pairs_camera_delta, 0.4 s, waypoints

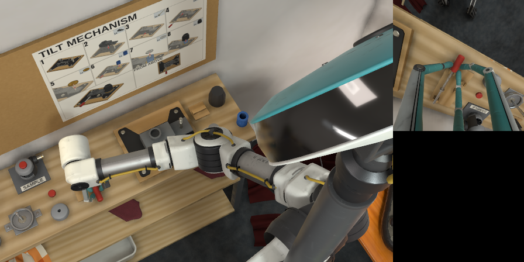R -318 188 1685, 0 46 89, -90 39 -20, 17, tips 0 -23 200, 8 6 201, -10 6 200. Base. Camera 1610, 0 -46 -89

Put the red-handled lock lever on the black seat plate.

position x=+0 y=+0 z=+0 grip=+5 thumb thumb_x=+0 thumb_y=+28 thumb_z=-10 index index_x=-30 index_y=-18 index_z=-18 middle middle_x=+31 middle_y=-18 middle_z=-16 | base forward=+0 left=+0 turn_left=+0.0
